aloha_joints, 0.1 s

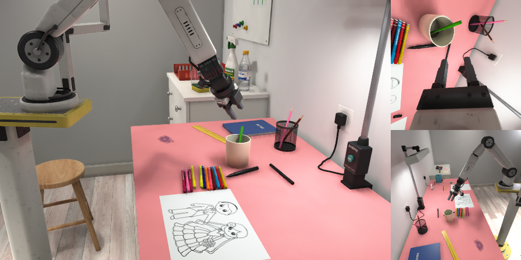R joints -16 39 111 103 19 -43, 594 201 206, 43 46 -78, 48 62 62, 32. Camera 529 -781 502, -6 94 -35, 100 6 1
[-0.276, 0.687, 1.931, 1.794, 0.339, -0.746, 0.47]

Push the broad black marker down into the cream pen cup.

[-0.270, 0.693, 1.940, 1.841, 0.334, -0.620, 0.47]
